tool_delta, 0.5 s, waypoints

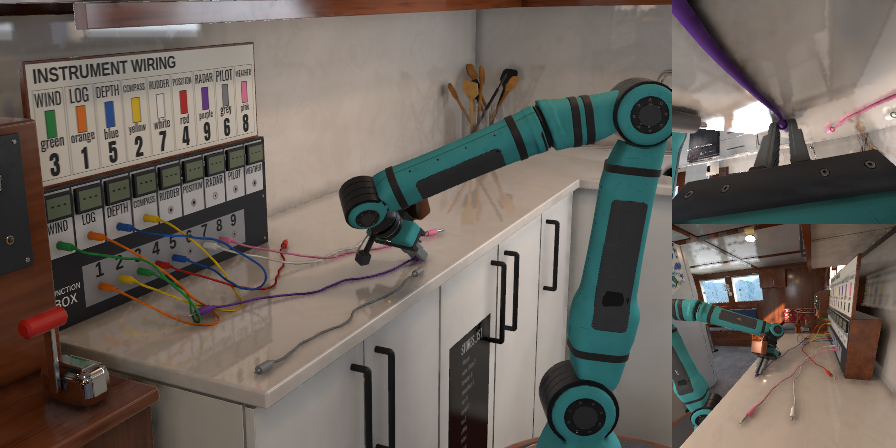R 164 526 1763, 54 64 55, -72 0 70, 13. Camera 541, -1 25 97, 100 2 0

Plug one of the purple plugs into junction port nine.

R481502490500500500487
